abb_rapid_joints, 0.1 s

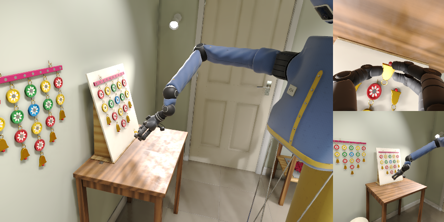R joints 95 56 -124 113 -40 -49 47, 824 -414 104, 66 -21 -72, 14 98 -15, 20, tips 0 -24 158, 15 16 159, -15 21 161. Torso joints 762. Base. Camera 771 805 720, -9 -93 -35, -100 7 6
MoveAbsJ [94.7,56.3,-124.1,112.6,-40.1,-49.4,47.0], vmax, fine, tool0;
g_MoveTo 20.0;
Set_thumb [0.0,-23.8,158.4];
Set_index [15.2,16.3,159.4];
Set_middle [-15.2,21.1,160.9];
Set_torso [762.4];
Set_base [0.0,0.0,0.0];

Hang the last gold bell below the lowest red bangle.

MoveAbsJ [91.1,58.9,-123.5,111.2,-26.0,-55.1,31.0], vmax, fine, tool0;
g_MoveTo 5.2;
Set_thumb [0.0,-11.8,152.3];
Set_index [15.2,8.4,155.3];
Set_middle [-15.2,7.2,153.9];
Set_base [0.0,-0.1,0.0];
